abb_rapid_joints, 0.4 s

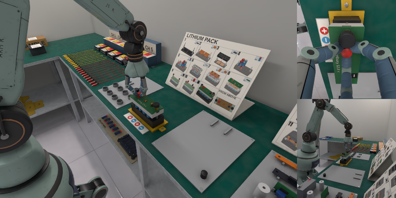R joints -4 9 113 -2 48 37, 403 30 101, 0 -1 -100, 85 -52 0, 13, tips 0 -13 146, 12 7 146, -14 8 146. Torso joints 178. Base. Camera 73 -491 490, 48 67 -57, 79 -62 -5
MoveAbsJ [-4.5,9.0,112.7,-1.7,47.6,37.1], vmax, fine, tool0;
g_MoveTo 12.8;
Set_thumb [0.0,-13.4,146.1];
Set_index [11.9,7.4,146.2];
Set_middle [-13.7,7.9,145.9];
Set_torso [178.5];
Set_base [0.0,0.0,0.0];

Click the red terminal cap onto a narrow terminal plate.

MoveAbsJ [-4.5,9.8,113.1,-1.7,46.3,37.1], vmax, fine, tool0;
g_MoveTo 21.0;
Set_thumb [0.0,13.7,128.0];
Set_index [-22.3,-11.6,116.1];
Set_middle [20.4,-11.1,116.9];
